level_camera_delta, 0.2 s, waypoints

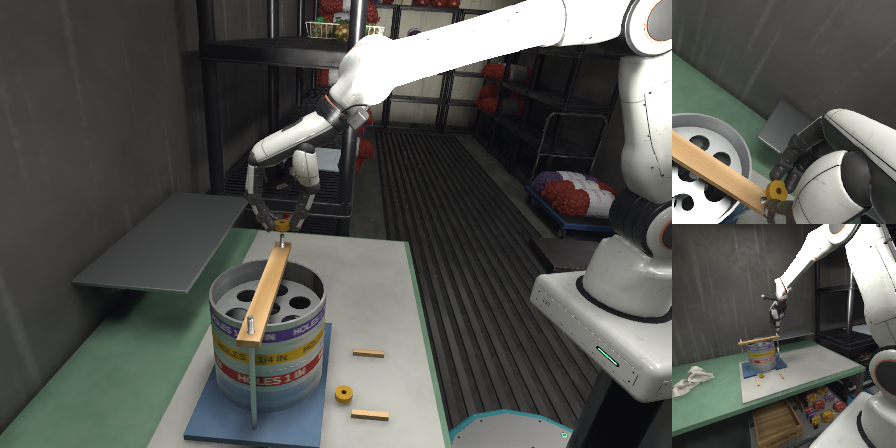R -78 309 661, -1 100 0, -100 -1 5, 19, tips 22 43 177, 34 85 177, 9 82 178, -14 61 79, -31 59 72. Base. Camera 571, 3 43 90, 100 -6 0

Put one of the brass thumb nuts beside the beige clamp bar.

R500508500500501501485t502519494i499491497m499491496r499500500l501500500 B499500500
